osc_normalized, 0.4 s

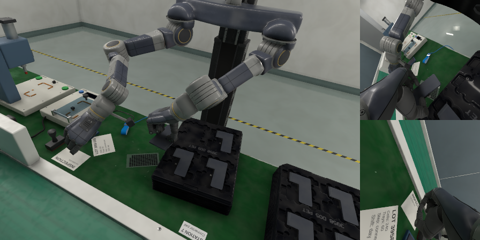R 675 -281 34, 12 -51 -86, 98 17 3, 0, tips 18 38 106, 20 52 108, 7 44 68, -10 42 60, -21 41 55. L 553 -21 115, 8 -2 -100, 10 99 -1, 19, tips 17 -23 107, 17 -69 108, 6 -45 63, -10 -43 56, -22 -41 51. Camera 992 221 563, -74 -31 -60, -44 89 9

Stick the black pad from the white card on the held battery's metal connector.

[-0.129, 0.119, 0.086, -0.088, 0.000, 0.241, 1.00, 0.000, 0.000, 0.000, 0.000, 0.000, 0.000, 0.000, 0.000, 0.000, 0.000, 0.000, 0.000, 0.000, 0.000, 0.000, 0.000, 0.000, 0.000, 0.000, 0.000, 0.000, 0.91, 0.000, 0.000, 0.000, 0.000, 0.000, 0.000, 0.000, 0.000, 0.000, 0.000, 0.000, 0.000, 0.000, 0.000, 0.000]
